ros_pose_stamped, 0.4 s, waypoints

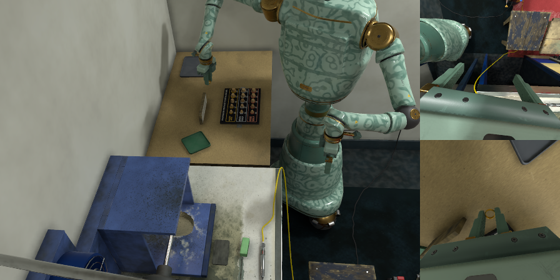R 222 -519 66, 0 -1 -100, -99 -13 0, 22. L 414 263 139, 0 0 -100, 93 37 0, 110. Base. Camera 1426 641 1358, -49 -49 -72, -63 77 -10
right_pose: {position: {x: 0.2222, y: -0.5186, z: 0.0658}, orientation: {x: 0.753, y: -0.658, z: 0.002, w: 0.003}}
right_gripper: {position: 0.0219}
left_pose: {position: {x: 0.4141, y: 0.2625, z: 0.1390}, orientation: {x: -0.563, y: -0.827, z: -0.001, w: 0.003}}
left_gripper: {position: 0.1100}
base: {forward: 0.0000, left: 0.0000, turn_left: 0.000}

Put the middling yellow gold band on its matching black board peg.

right_pose: {position: {x: 0.2317, y: -0.4456, z: 0.0654}, orientation: {x: 0.893, y: -0.451, z: 0.004, w: 0.004}}
right_gripper: {position: 0.0000}
left_pose: {position: {x: 0.4144, y: 0.2625, z: 0.1389}, orientation: {x: -0.563, y: -0.827, z: 0.000, w: 0.003}}
base: {forward: -0.0001, left: -0.0002, turn_left: 0.000}
